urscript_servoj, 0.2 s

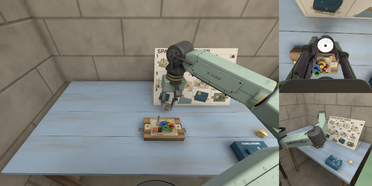R joints 55 105 -74 114 -69 98 -139, 645 35 78, 0 0 -100, 37 -93 0, 36. Torso joints 560. Base. Camera 236 29 478, 71 26 -65, 35 -94 0
servoj([0.9681, 1.8392, -1.2898, 1.9909, -1.2097, 1.7034, -2.4318])
rq_move(179)
set_torso([0.560])
set_base([0.000, 0.000, 0.0000])

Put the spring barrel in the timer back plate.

servoj([1.0057, 1.9212, -1.1886, 2.0289, -1.0845, 1.7306, -2.3048])
rq_move(186)
